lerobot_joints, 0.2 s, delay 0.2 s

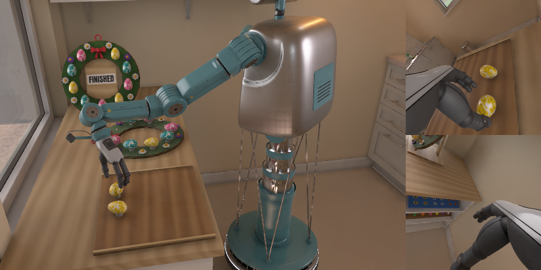R joints 29 17 -14 133 13 -115 24, 442 -203 202, 0 0 -100, 100 0 0, 96, tips 15 -12 123, 21 106 124, 4 106 125. L joints 49 35 64 48 -62 -107 104, 231 707 77, 0 0 -100, 100 0 0, 67, tips 15 -6 124, 24 -87 126, 7 -87 126. Torso joints 333. Base. Camera -621 1267 719, 58 -69 -44, -77 -64 -1
{"right_j1.pos": 29.5, "right_j2.pos": 16.5, "right_j3.pos": -14.4, "right_j4.pos": 133.5, "right_j5.pos": 13.4, "right_j6.pos": -115.1, "right_j7.pos": 24.0, "right_grip.pos": 100, "right_thumb_x.pos": 15.0, "right_thumb_y.pos": -12.0, "right_thumb_z.pos": 123.1, "right_index_x.pos": 21.2, "right_index_y.pos": 105.6, "right_index_z.pos": 124.2, "right_middle_x.pos": 4.0, "right_middle_y.pos": 106.3, "right_middle_z.pos": 125.3, "left_j1.pos": 49.0, "left_j2.pos": 35.0, "left_j3.pos": 63.9, "left_j4.pos": 47.7, "left_j5.pos": -61.6, "left_j6.pos": -107.0, "left_j7.pos": 103.7, "left_grip.pos": 69, "left_thumb_x.pos": 15.4, "left_thumb_y.pos": -5.9, "left_thumb_z.pos": 124.4, "left_index_x.pos": 23.8, "left_index_y.pos": -87.3, "left_index_z.pos": 125.9, "left_middle_x.pos": 6.7, "left_middle_y.pos": -87.5, "left_middle_z.pos": 125.7, "t1.pos": 332.9, "forward.pos": 0.0, "left.pos": 0.0, "turn_left.pos": 0.0}

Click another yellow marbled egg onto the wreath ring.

{"right_j1.pos": 29.5, "right_j2.pos": 16.5, "right_j3.pos": -14.5, "right_j4.pos": 133.5, "right_j5.pos": 13.3, "right_j6.pos": -115.2, "right_j7.pos": 24.0, "right_grip.pos": 100, "right_thumb_x.pos": 15.0, "right_thumb_y.pos": -12.0, "right_thumb_z.pos": 123.1, "right_index_x.pos": 21.2, "right_index_y.pos": 105.6, "right_index_z.pos": 124.3, "right_middle_x.pos": 4.0, "right_middle_y.pos": 106.3, "right_middle_z.pos": 125.3, "left_j1.pos": 49.0, "left_j2.pos": 34.9, "left_j3.pos": 63.9, "left_j4.pos": 47.4, "left_j5.pos": -61.4, "left_j6.pos": -106.8, "left_j7.pos": 104.1, "left_grip.pos": 69, "left_thumb_x.pos": 15.5, "left_thumb_y.pos": -6.8, "left_thumb_z.pos": 124.3, "left_index_x.pos": 23.8, "left_index_y.pos": -87.5, "left_index_z.pos": 125.9, "left_middle_x.pos": 6.7, "left_middle_y.pos": -87.6, "left_middle_z.pos": 125.8, "t1.pos": 332.8, "forward.pos": 0.0, "left.pos": 0.0, "turn_left.pos": 0.0}
